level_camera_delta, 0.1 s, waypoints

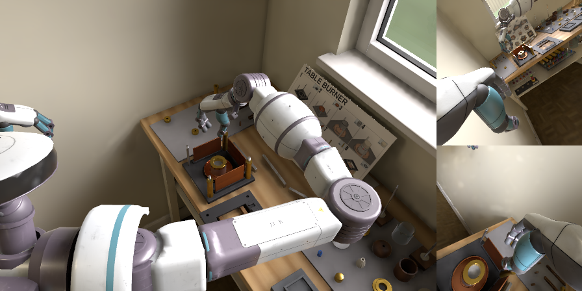R -19 943 911, -3 100 0, -83 -2 55, 34, tips 21 31 153, 34 85 155, 9 85 155. L -544 843 753, 0 100 1, -87 0 -48, 58, tips 21 -19 153, 30 -97 154, 6 -97 155. Base. Camera 1100, 0 75 66, 100 0 0

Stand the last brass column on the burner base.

R503502536501504499501t500501500i500500500m500500500 L500500501500499499500t500500500i500500500m500500499 B500500500
